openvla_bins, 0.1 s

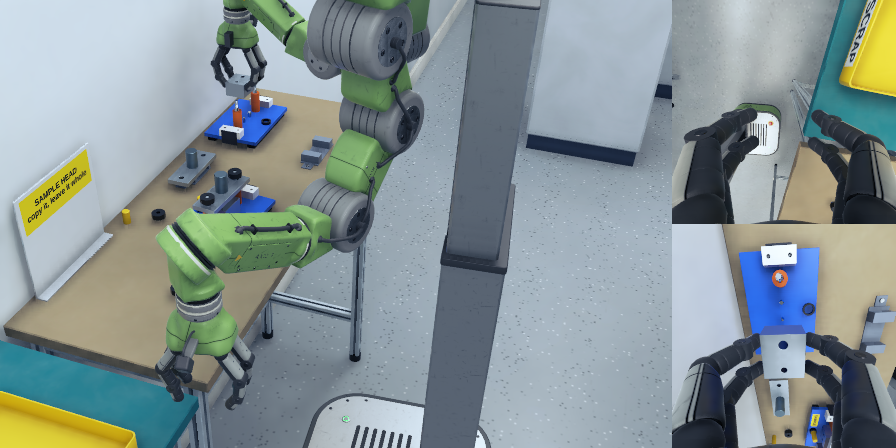R -228 -340 1908, -2 83 56, 94 22 -28, 43, tips 19 -30 146, 18 29 146, -18 29 146, -18 -29 146. L -182 234 1145, -2 82 57, -99 -11 13, 60, tips 18 38 147, 18 -38 147, -18 -38 147, -18 38 147. Base. Camera 1836, 2 -82 -57

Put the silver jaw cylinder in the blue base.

130 131 138 128 127 127 55 128 128 128 128 128 128 128 128 128 128 128 128 128 128 128 128 128 128 122 128 128 128 128 128 128 128 128 128 128 128 128 128 128 128
